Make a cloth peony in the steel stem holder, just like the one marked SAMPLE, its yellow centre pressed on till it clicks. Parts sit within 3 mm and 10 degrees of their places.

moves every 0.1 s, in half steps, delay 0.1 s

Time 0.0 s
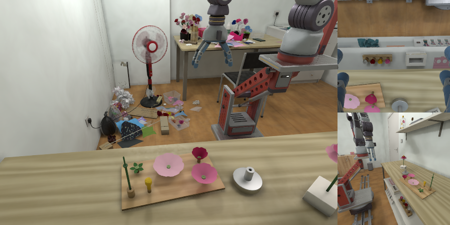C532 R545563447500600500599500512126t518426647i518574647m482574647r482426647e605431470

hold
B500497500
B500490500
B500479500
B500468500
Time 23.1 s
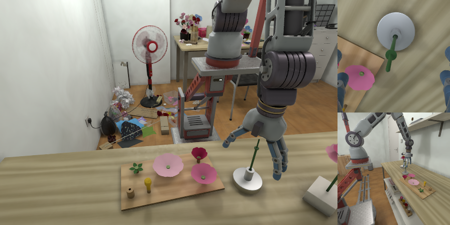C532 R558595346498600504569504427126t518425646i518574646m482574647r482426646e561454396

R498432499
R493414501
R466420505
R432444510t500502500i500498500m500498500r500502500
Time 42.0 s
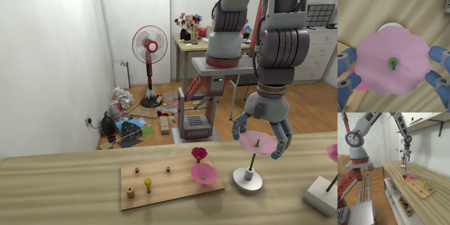C532 R562586350506600500569496427092t518445647i518553647m482552647r482446647e560446404

Ri500501500m500501500r500499500
Rt500497500i500503500m500503500r500497500
Rt500498500r500498500
Rt500499500m500503500
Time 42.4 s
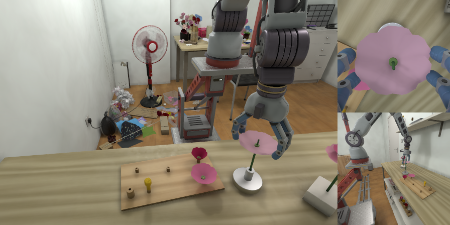C532 R562586350506600500569496427097t518443647i518556647m482555647r482444647e560446404

hold
Rt500501500m500502500
Ri500501500r500499500
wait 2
R500482500
R496462500
R473446500
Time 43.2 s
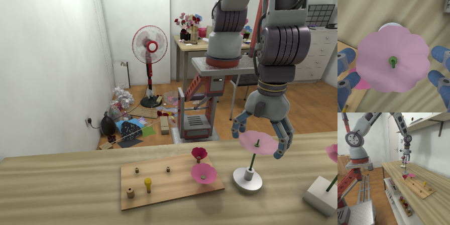C532 R561582350506600500569496427097t518443647i518557647m482557647r482443647e560444406

R444444496502498501500t500502500i500499500m500499500r500501500
R415464494501496503500t500505500i500496500m500496500r500505500
R399492495501494503500
R396524496501494503500i500496500m500496500r500505500
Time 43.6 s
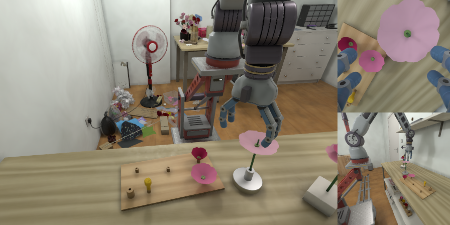C532 R545575349505600500570497429090t518447647i518554647m482554647r482447647e552441410

R405548496500494504500t500502500i500496500m500496500r500505500
R429574497499494506500i500496500m500496500
R454594499500494504500t500502500r500502500
R471606499500494504500t500499500i500499500m500499500r500501500
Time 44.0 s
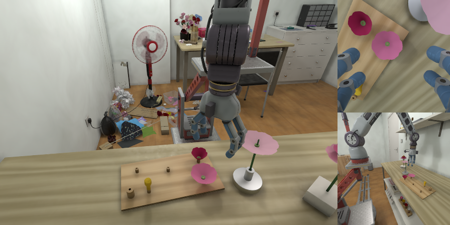C532 R530589348502600501573499432084t518449647i518550647m482550647r482451647e542451402

R479604498498494504500t500505500i500490500m500490500r500511500
R487584500498496504500t500500499i500499500m500499500r500501500
R491558500t500503500i500497500m500497500r500502500
R496530500t500499500i500504500m500504500r500495500
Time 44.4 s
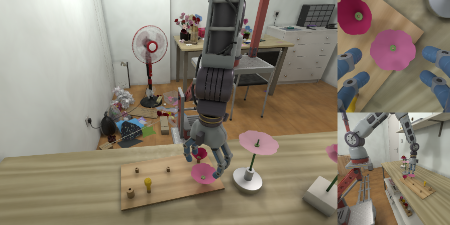C532 R526606348501600500575500434078t518451647i518545647m482545647r482456647e539461395

Rt500501500
hold
hold
R502512501
R502524501t500499500
